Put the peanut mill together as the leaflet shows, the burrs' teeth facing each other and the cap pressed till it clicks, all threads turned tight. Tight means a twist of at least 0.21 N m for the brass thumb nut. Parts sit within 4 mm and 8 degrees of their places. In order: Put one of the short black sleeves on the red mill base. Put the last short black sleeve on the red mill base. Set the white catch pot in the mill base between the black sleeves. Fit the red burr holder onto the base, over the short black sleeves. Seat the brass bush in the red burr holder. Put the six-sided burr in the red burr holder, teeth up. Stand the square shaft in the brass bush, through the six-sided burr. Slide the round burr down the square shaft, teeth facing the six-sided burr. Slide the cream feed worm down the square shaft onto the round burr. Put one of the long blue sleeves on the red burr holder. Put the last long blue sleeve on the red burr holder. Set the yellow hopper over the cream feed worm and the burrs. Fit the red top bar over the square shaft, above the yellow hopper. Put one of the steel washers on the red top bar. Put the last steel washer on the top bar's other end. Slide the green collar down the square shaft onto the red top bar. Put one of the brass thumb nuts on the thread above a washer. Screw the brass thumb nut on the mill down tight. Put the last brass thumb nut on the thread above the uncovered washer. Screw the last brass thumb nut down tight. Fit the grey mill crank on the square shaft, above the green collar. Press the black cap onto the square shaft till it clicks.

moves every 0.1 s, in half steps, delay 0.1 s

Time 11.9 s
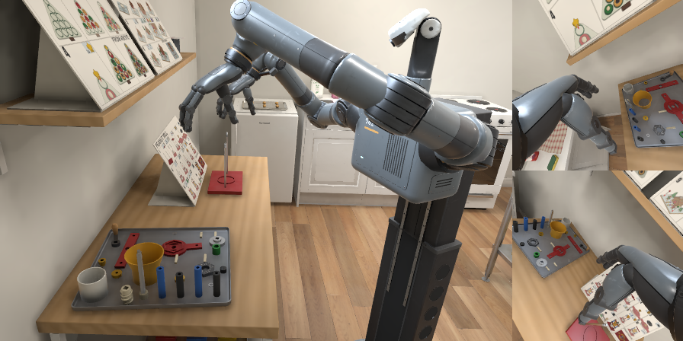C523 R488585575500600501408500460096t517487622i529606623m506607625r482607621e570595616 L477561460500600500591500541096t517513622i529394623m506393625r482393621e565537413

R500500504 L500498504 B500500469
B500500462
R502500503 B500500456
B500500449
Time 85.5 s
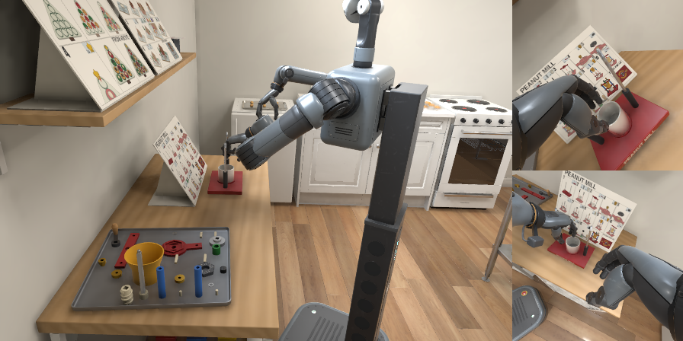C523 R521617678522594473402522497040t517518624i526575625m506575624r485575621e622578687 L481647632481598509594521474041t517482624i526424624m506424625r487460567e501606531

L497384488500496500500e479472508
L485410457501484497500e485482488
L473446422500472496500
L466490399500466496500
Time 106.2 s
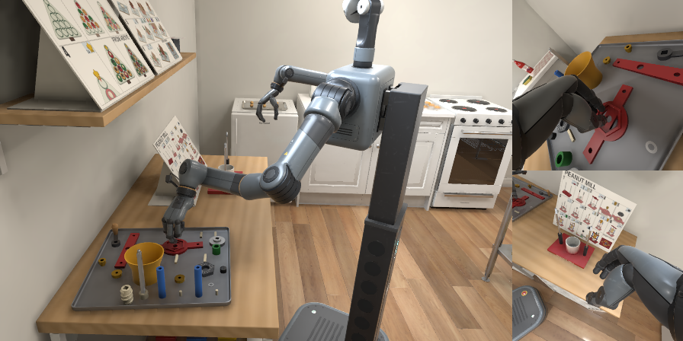C523 R520617678522594473402522497040t517518624i526575625m506575624r485575621e622578687 L440673507500600499532501595005t517466624i524447626m506442625r487460567e521609480

L500498500t500502500i501492499m500496500
L500494500t500509500i502483500m500489500
L499492498t500515500i502476502m500483500
Lt500518499i502479500m500482499
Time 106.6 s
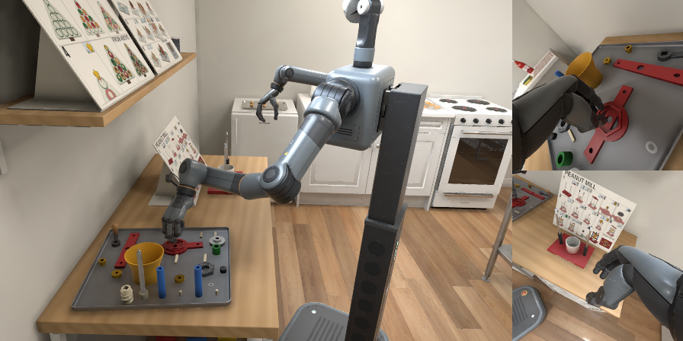C523 R520617678522594473402522497040t517518624i526575625m506575624r485575621e622578687 L440672507500600499532501595015t517469624i525438625m506437625r487460567e521609479

Lt500516500i501485500m500485500
hold
hold
hold
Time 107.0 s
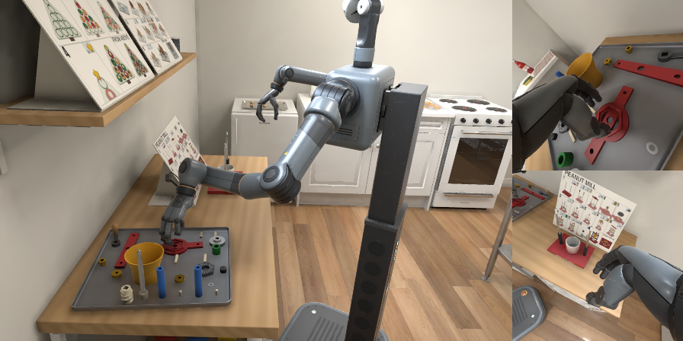C523 R520617678522594473402522497040t517518624i526575625m506575624r485575621e622578687 L440672507500600499532501595050t517487624i527420625m506420625r487460567e521608479

hold
L501500502
hold
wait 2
L501504502
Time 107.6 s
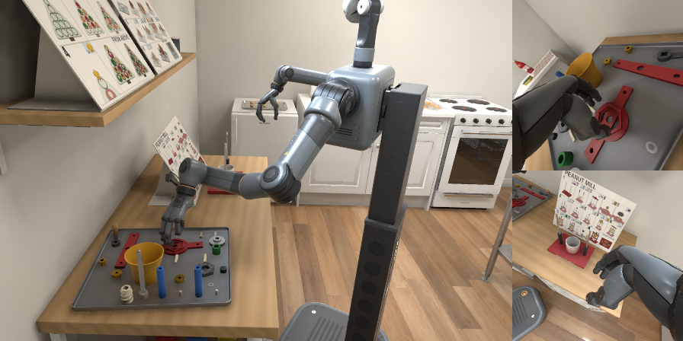C523 R521617678522594473402522497040t517518624i526575625m506575624r485575621e622578687 L440672507500600499532501595052t517488624i527419625m506419625r487460567e521609479

L501508502
L502510503499502498500
L500510504
L499512503498502501500
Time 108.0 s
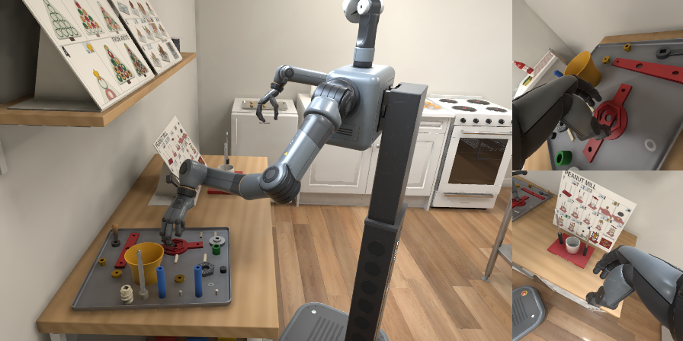C523 R521617678522594473402522497040t517518624i526575625m506575624r485575621e622578687 L440674508501600499533501594052t517488624i527419625m506419625r487460567e521609480

L501512502
L503510501
L502510499
L500512500
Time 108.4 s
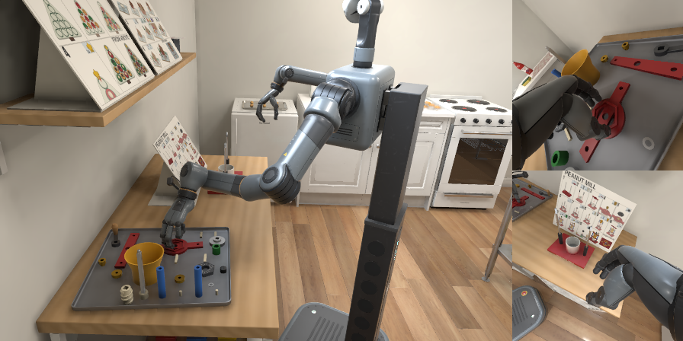C523 R521617678522594473402522497040t517518624i526575625m506575624r485575621e622578687 L440676508500600498534501594052t517488624i527419625m506419625r487460567e521610481

L501512502
L500510500
L500508500
L500510500m500499500
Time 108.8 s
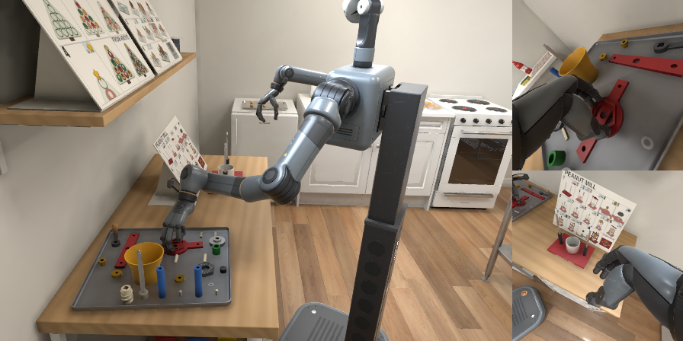C523 R521617678522594473402522497040t517518624i526575625m506575624r485575621e622578687 L440678508500600498534502594052t517488624i527419625m506420625r487460567e521610482

L500512500
L500512500m500499500
Lt500499499i500500499
hold
hold
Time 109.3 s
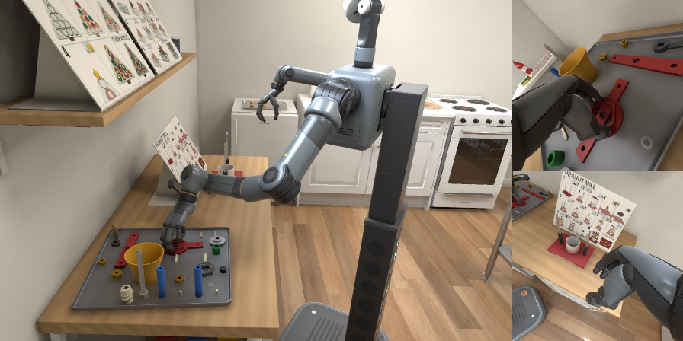C523 R521617678522594473402522497040t517518624i526575625m506575624r485575621e622578687 L440678508500600498534502594053t517489623i527419624m506419624r487460567e521611482

Lt500499500i500504500m500503501
L500512500i500505500m500504501
L500514500
L501516502i500505500m500504501
Lt500499500
Lm500504501
L501518502i500504501
Li500504500
L502518503i500504500m500504500
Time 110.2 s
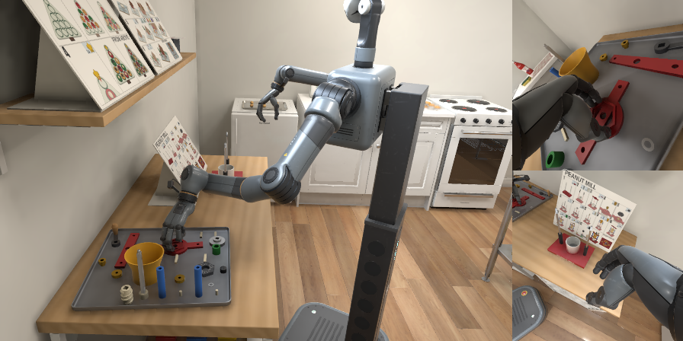C523 R521617678522594473402522497040t517518624i526575625m506575624r485575621e622578687 L440678508499600497534503594051t517490623i526424625m506422624r487460567e521611482

Li500505500m500505500
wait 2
Li499505500
L501518506
Li499506499
Lm500505500
Li500501499
L503518505i500501500
Lt501491500i500504499m500503499
Lr500500498
L502518503
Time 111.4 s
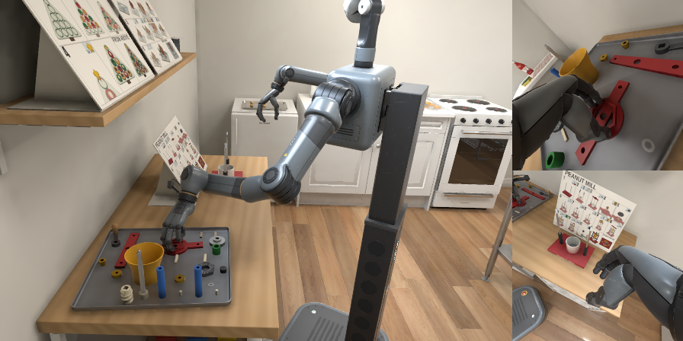C523 R521617678522594473402522497040t517518624i526575625m506575624r485575621e622578687 L440678508499600497534504594050t517490623i526425624m506422624r487460567e521611482

Lt500493500m500505500r500500498
Li499506500r500500498
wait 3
Lt501492500
hold
L502518503t501490499r500499499
Lt501489499i499507499m500506499
hold
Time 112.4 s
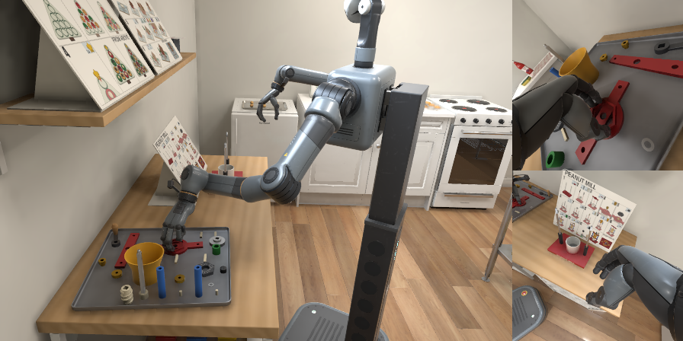C523 R521617678522594473402522497040t517518624i526575625m506575624r485575621e622578687 L440678508499600497534503594048t517487623i526425625m506422624r487459563e521611482

Lt501489499i499508499m500507499r500500499
hold
Lt501489499i499509498m500508498r500500499
hold
Lt501487498i499510498m500509498r500500499
hold
Lt501485498i499511498m500510498r500500499
Lt501484498
Lt502483498i499512498m500511498r500499499
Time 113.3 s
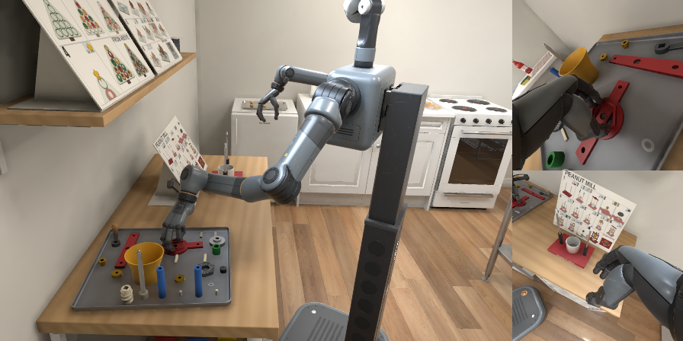C523 R521617678522594473402522497040t517518624i526575625m506575624r485575621e622578687 L440678508499600498533502594044t517484623i526425625m506422624r487458560e521611482

Lt502481497r500499499
hold
L502518503t502480496i499513497m500513497r500500499
Lt502479496i499514497r500500499
Lt502478496i499515497
Lt502476495m500514497r500500499
hold
Lt502474494i499516496m500515496r500500499
hold
Lt503472494i499517497m500516496r500499499
hold
Lt503471493i499518496m500517496r500499499
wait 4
L499506503
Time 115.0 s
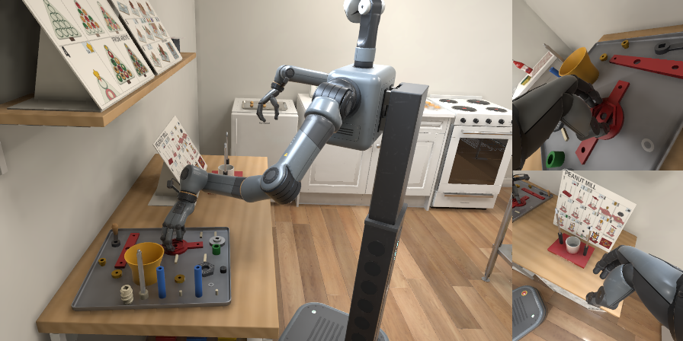C523 R521617678522594473402522497040t517518624i526575625m506575624r485575621e622578687 L440678508499600498533502594043t516483623i526425625m506422625r486457557e521611482

L502508503
L501502502
L501494502502502499500
L500484500
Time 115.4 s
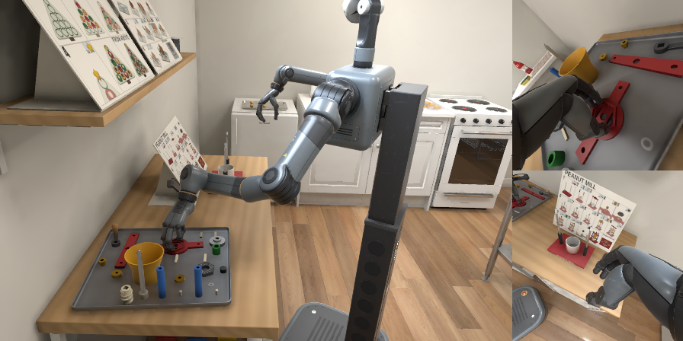C523 R521617678522594473402522497040t517518624i526575625m506575624r485575621e622578687 L440678508500600498534502594043t516484623i526426625m506423625r486457557e521611482

L500476500502500499500
L502478499
L502480499
hold
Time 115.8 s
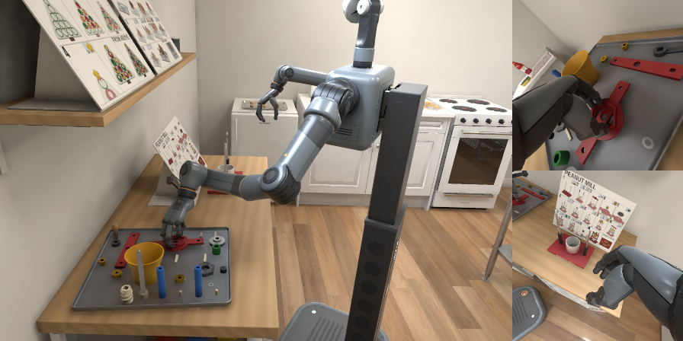C523 R521617678522594473402522497040t517518624i526575625m506575624r485575621e622578687 L440674508501600499534500594043t515484624i526426625m506423625r486457557e522610481

hold
hold
L499480503
L502460508500502500500
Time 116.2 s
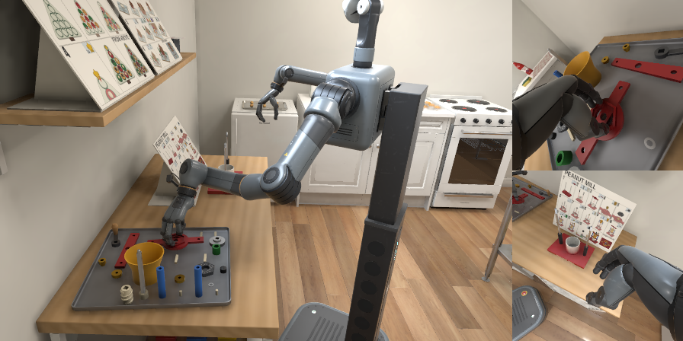C523 R520617678522594473402522497040t517518624i526575625m506575624r485575621e622578687 L440673508501600499534500594043t515484624i526426625m506423625r486457557e522610480

L508450532500512500500
L516450561500524500500e492490495
L519452577500530500500e490492499
L521456583500532500500e488496507
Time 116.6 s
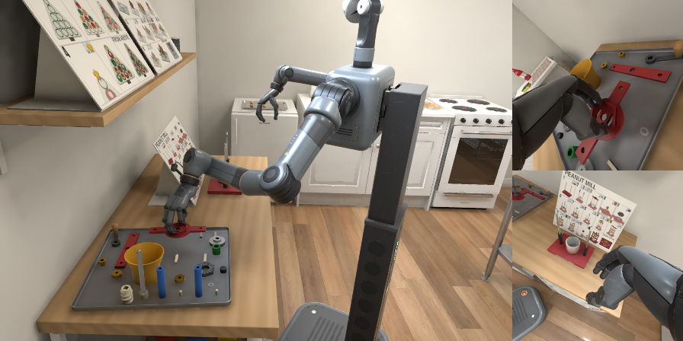C523 R520617678522594473402522497040t517518624i526575625m506575624r485575621e622578687 L442663515500600499543500590043t515484624i526426625m506423625r486457557e521608479

L521458583500532500500e486498511
L521458583500530500500e482498513
L521458581500530500500e480498517
L521458583502532499500e479498520
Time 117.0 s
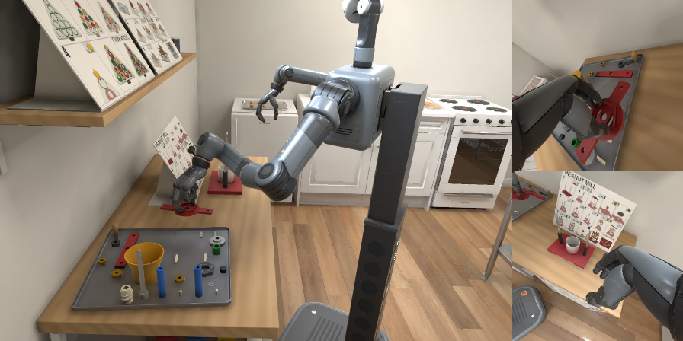C523 R520617678522594473402522497040t517518624i526575625m506575624r485575621e622578687 L447654533500600499563501578043t515484624i526426625m506423625r486457557e518607481

L521460583502532499500e477498524
L520458582500532500500
L521458581500532500500
L521458581500530500500
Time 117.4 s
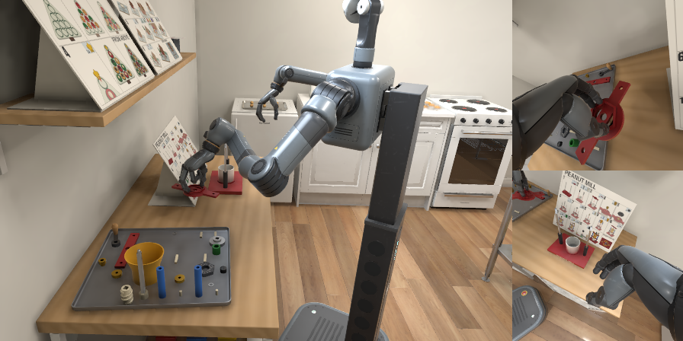C523 R520617678522594473402522497040t517518624i526575625m506575624r485575621e622578687 L451645552500600499580501560043t515484624i526427625m506423625r486457557e513607486

L521458583503532501500
L521456583503532501500e472492538
L521458581500532500500e470488542
L521458581500532500500e471490544
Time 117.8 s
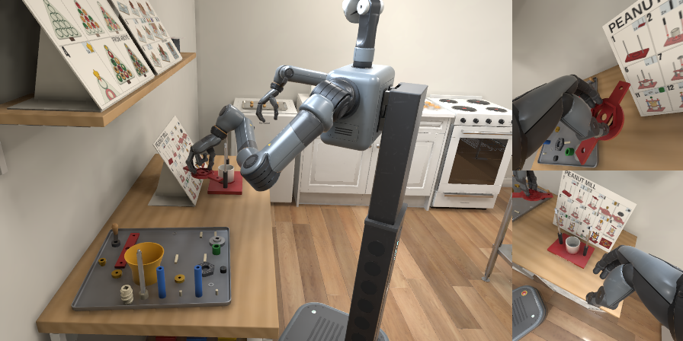C523 R520617678522594473402522497040t517518624i526575625m506575624r485575621e622578687 L456636570499600500592501539043t515484624i526427625m506423625r486457557e507606495

L521458583502530499500e473490547
L521456583502530499500
L521456583501532502500
L521458581501532502500
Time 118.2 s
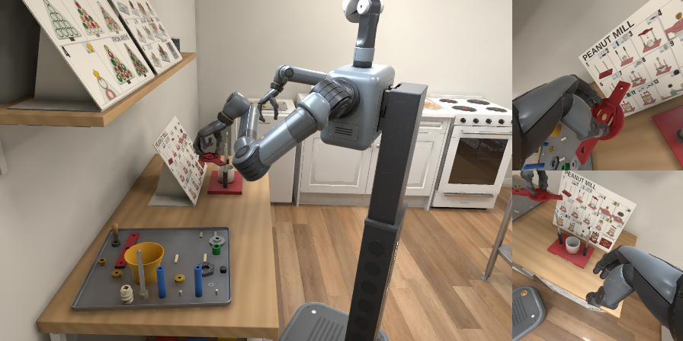C523 R520617678522594473402522497040t517518624i526575625m506575624r485575621e622578687 L460626588499600500599501516043t515484624i526427625m506423625r486457557e501604506

L521458581500532500500
L521458581500532500500
L520456582503532501500e479474553
L521456583503532501500e481472554
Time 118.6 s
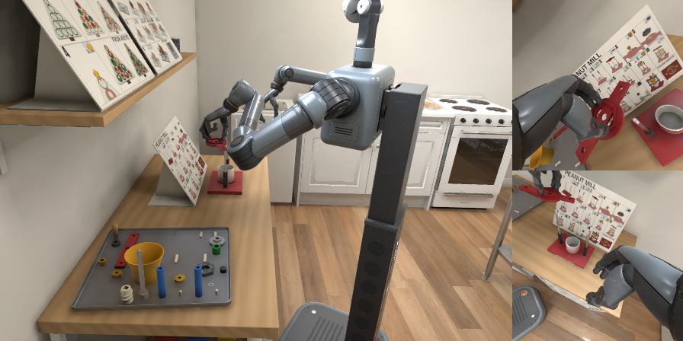C523 R520617678522594473402522497040t517518624i526575625m506575624r485575621e622578687 L465617607498600499600502491043t515484624i526427625m506423625r486457557e496600518

L520456582500532500500e485472556
L521460581500532500500e490472556
L520478579503530501500e495478550
L520504570503526501500e501490539
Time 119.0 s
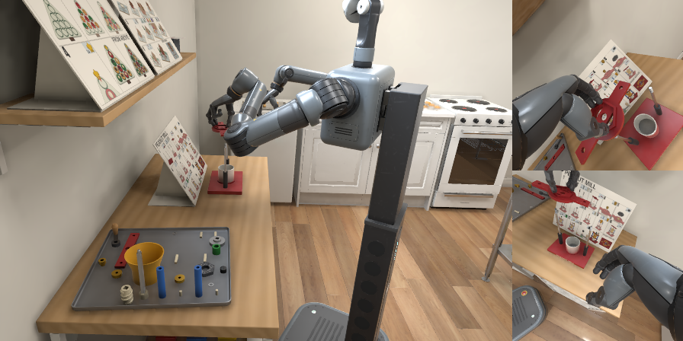C523 R520617678522594473402522497040t517518624i526575625m506575624r485575621e622578687 L469608625498600500594502467043t515484624i526427625m506423625r486457557e493594531

L512536542503516501500e507508515
L504558514502506499500e510520494
L500556500502502499500
L500538496
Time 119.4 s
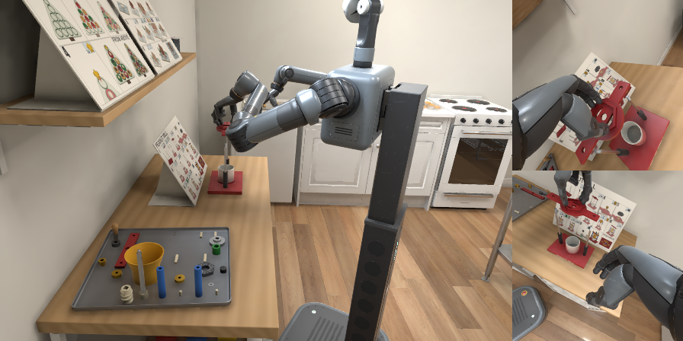C523 R521617679522594473402522497040t517518624i526575625m506575624r485575621e622578687 L472615636498600501589502454043t515484624i526427625m506423625r486457557e494594536

L501520497
hold
hold
hold
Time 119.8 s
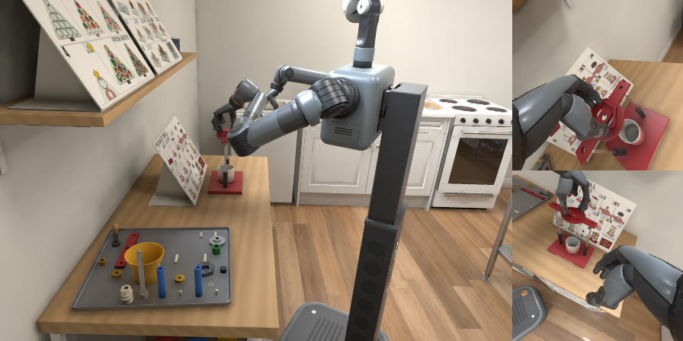C523 R520617678522594473402522497040t517518624i526575625m506575624r485575621e622578687 L472621635498600502589502454043t515484624i526427625m506423625r486457557e495596534

hold
hold
L501498497
L501496497
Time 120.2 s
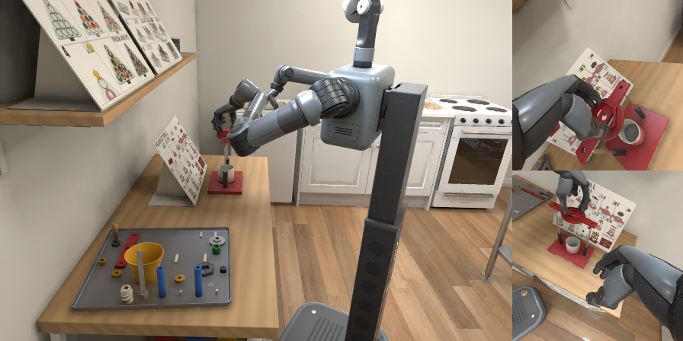C523 R520617678522594473402522497040t517518624i526575625m506575624r485575621e622578687 L472620635498600502589502454043t515484624i526427625m506423625r486457557e495596534

L501496497
hold
hold
L502502499498500501500
L501506502
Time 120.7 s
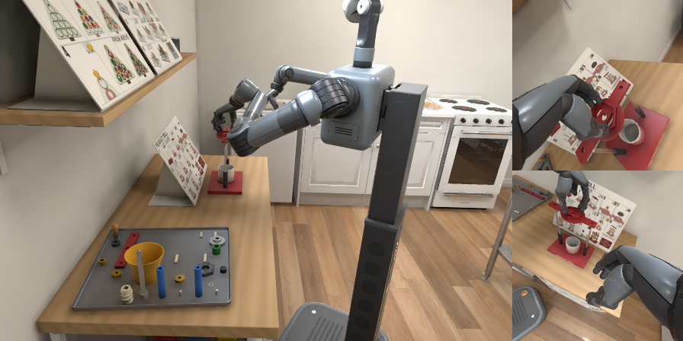C523 R520617678522594473402522497040t517518624i526575625m506575624r485575621e622578687 L472620635498600502589502454043t515484624i526427625m506423625r486457557e495596534

L502506503
L503506501
L502506499
hold
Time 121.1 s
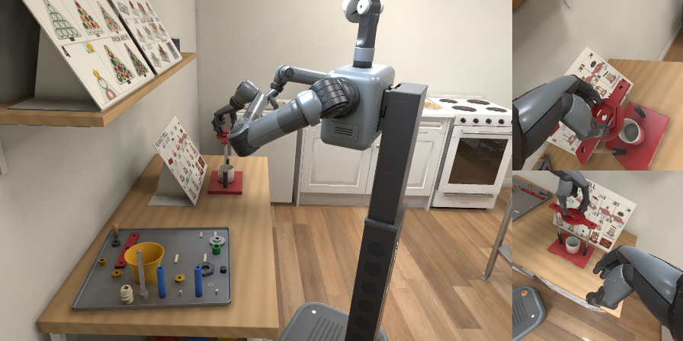C523 R520617678522594473402522497040t517518624i526575625m506575624r485575621e622578687 L472622635498600501589503454043t515484624i526427625m506423625r486457557e495597534

L500504500
L500506500
L502504499
hold
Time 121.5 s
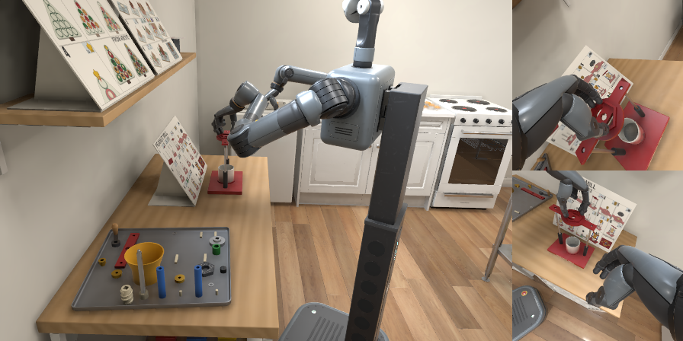C523 R520617678522594473402522497040t517518624i526575625m506575624r485575621e622578687 L472623635498600501589502454043t515484624i526427625m506423625r486457557e495597534

hold
hold
L499502498500498500500
L497508499499498498500
L500510500
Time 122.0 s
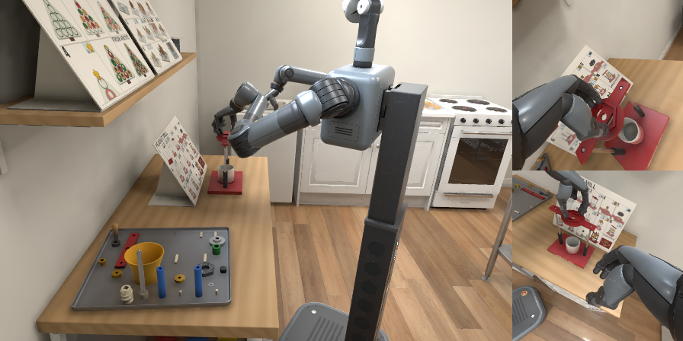C523 R520617678522594473402522497040t517518624i526575625m506575624r485575621e622578687 L472624635498600501589502455043t515484624i526427625m506423625r486457557e495597534

L500508500
L500508500
L502504499
L502502499
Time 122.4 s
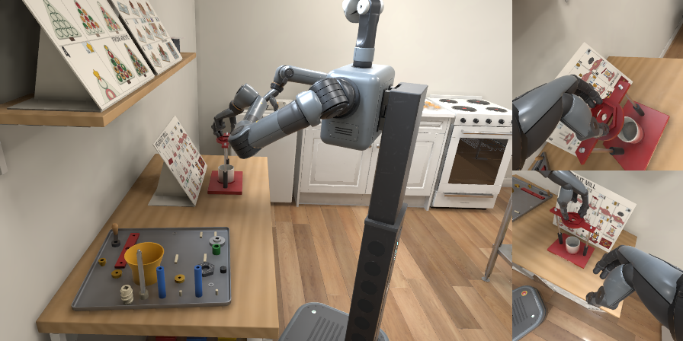C523 R520617678522594473402522497040t517518624i526575625m506575624r485575621e622578687 L472626635499600500589501455043t515484624i526427625m506423625r486457557e496598534

L500504500
L500506500
L502508499
hold
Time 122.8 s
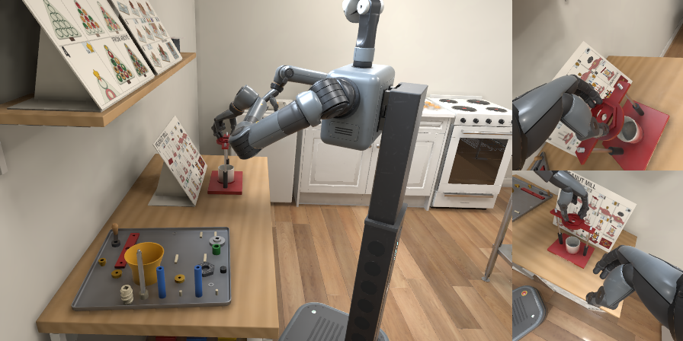C523 R520617678522594473402522497040t517518624i526575625m506575624r485575621e622578687 L472628635498600500589502455043t515484624i526427625m506423625r486457557e496599534

L500502500
hold
hold
hold
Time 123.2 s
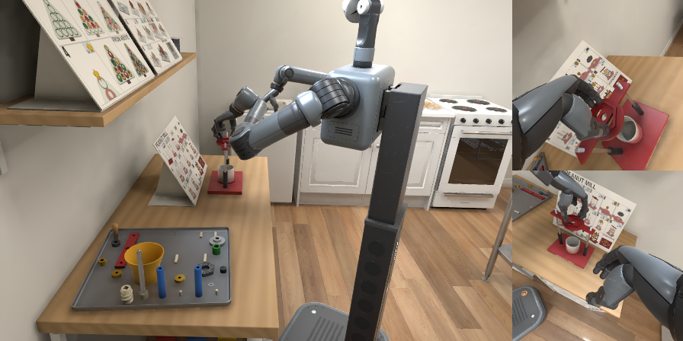C523 R520617678522594473402522497040t517518624i526575625m506575624r485575621e622578687 L472629635498600500589502455043t515484624i526427625m506423625r486457557e496599534

L501504497
L501512497
L502522499
L502528499
L500530500
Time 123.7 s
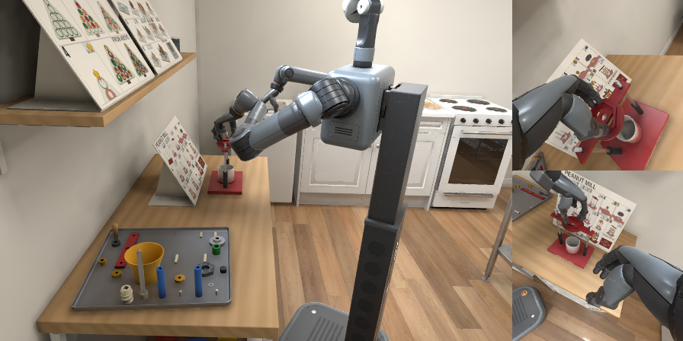C523 R520617678522594473402522497040t517518624i526575625m506575624r485575621e622578687 L472631635499600500589502455043t515484624i526427625m506423625r486457557e497600533

L500528500e502504496
L502530499e501504494
L502530499501500502500
L502530499
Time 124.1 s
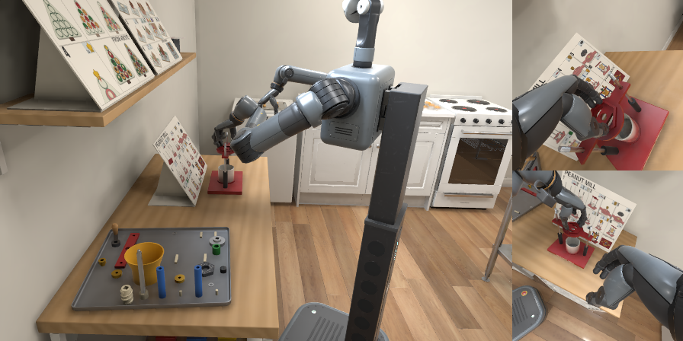C523 R520617678522594473402522497040t517518624i526575625m506575624r485575621e622578687 L472638635498600500589502455043t515484624i526427625m506423625r486457557e498602533

L500530500
L499530498
L500528500
L502530499
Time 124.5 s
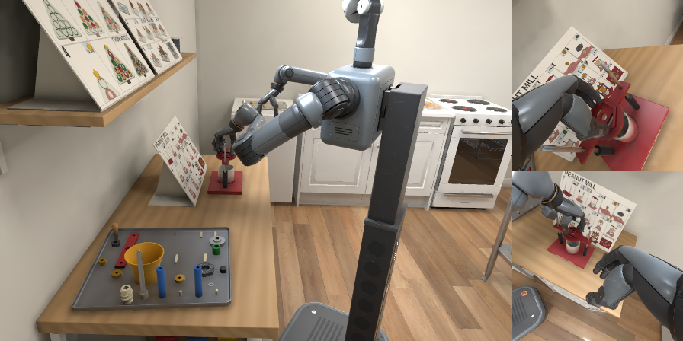C523 R520617678522594473402522497040t517518624i526575625m506575624r485575621e622578687 L472645635498600501589502455043t515484624i526427625m506423625r486457557e499604532

L502530499
L500526500
L500520500
L502514499
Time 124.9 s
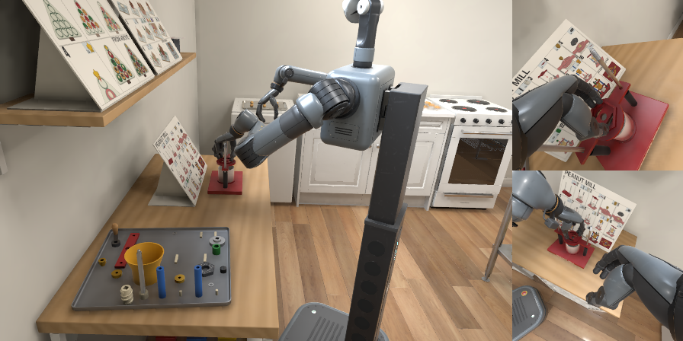C523 R520617678522594473402522497040t517518624i526575625m506575624r485575621e622578687 L472652635498600501589502455043t515484624i526427625m506423625r486457557e501606532

L502508499
L500504500
L500500500
hold
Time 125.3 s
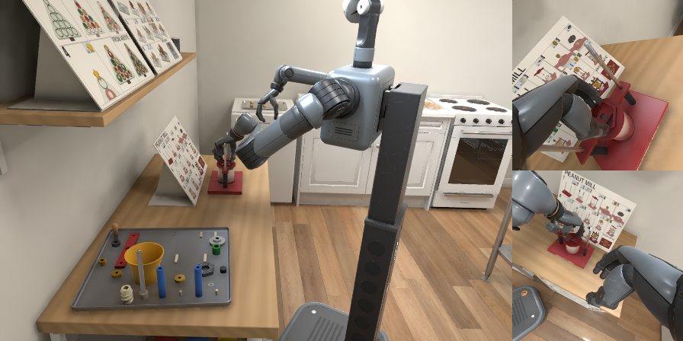C523 R521617678522594473402522497040t517518624i526575625m506575624r485575621e622578687 L472655635498600501589502455043t515484624i526427625m506423625r486457557e502607532

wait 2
Lt504471493i499516496m500515495
Lt503478496i499510498m500511497r500501502
Lt502492499i500500499m500502499r500501505
Lt502502500i501493500m500497500r500503507
Lt502504500i501492500m500496500r500502507
Li501493500m500496499r500501505
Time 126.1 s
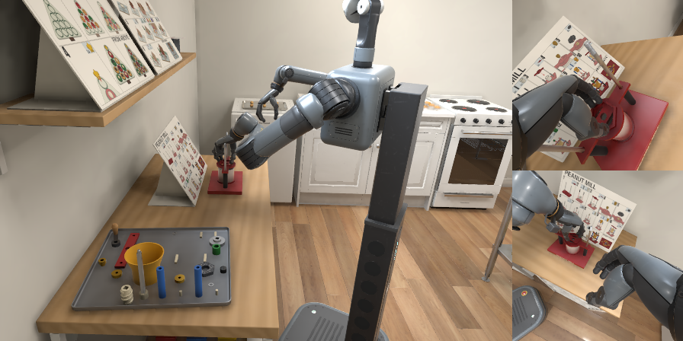C523 R521617678522594473402522497040t517518624i526575625m506575624r485575621e622578687 L472654635498600501589502455043t516484623i526425624m506422625r487458561e502607532

L500502500t501505500i500497500m500498500r500500503
hold
L502498499
L502486499
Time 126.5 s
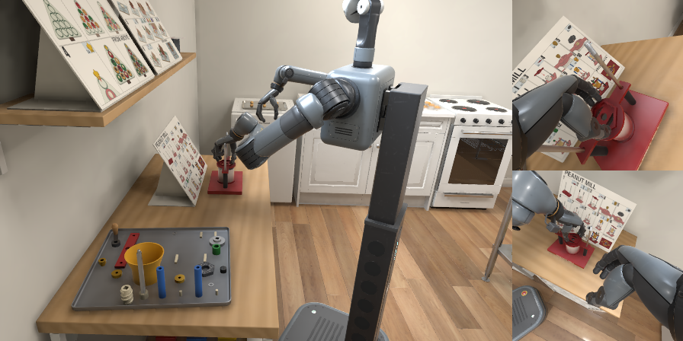C523 R520617678522594473402522497040t517518624i526575625m506575624r485575621e622578687 L472654635498600501589502455053t517488623i527419625m506419625r487460566e502607532

L499476498t499500500
L499480498t500499500e491490501
Lt500498500
hold
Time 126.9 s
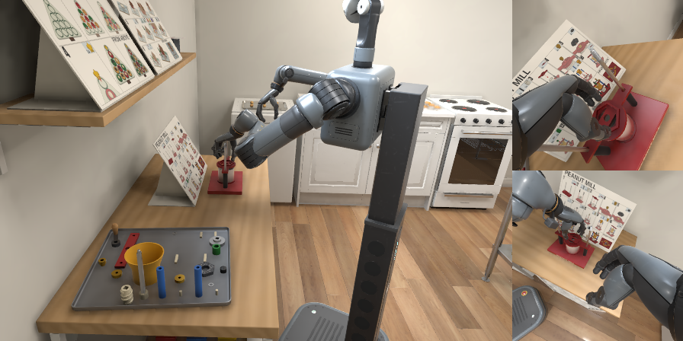C523 R521617678522594473402522497040t517518624i526575625m506575624r485575621e622578687 L472651635498600501589502455054t517489623i527419625m506419625r487460566e501605532

Lt500499500
hold
hold
L501500502
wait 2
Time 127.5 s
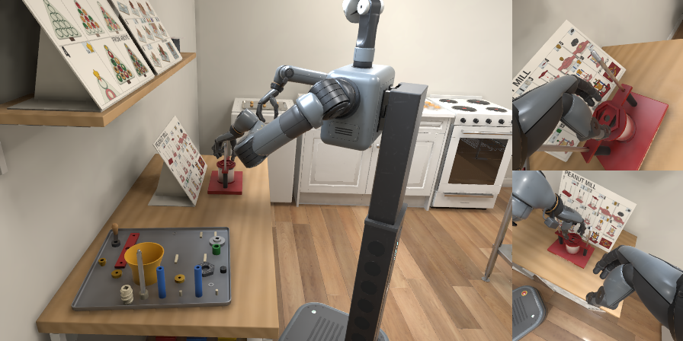C523 R521617678522594473402522497040t517518624i526575625m506575624r485575621e622578687 L473651635498600501589502455053t517488623i527419625m506419625r487460566e501605532

hold
Li500499500m500501500
Lt500506501i501493501m500511495
Lt499515501i501486501m500529480
Lt500521499i502480499m500535461
Lt500519498i501486499m500525458
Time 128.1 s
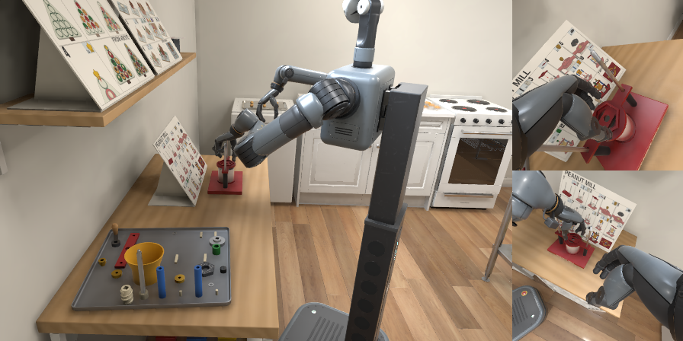C523 R521617678522594473402522497040t517518624i526575625m506575624r485575621e622578687 L473651635498600501589502455057t516497625i528408626m506439613r487460566e501605532

Li501490498m500510473
Lm500501488
Lm500500495
Lt500501500
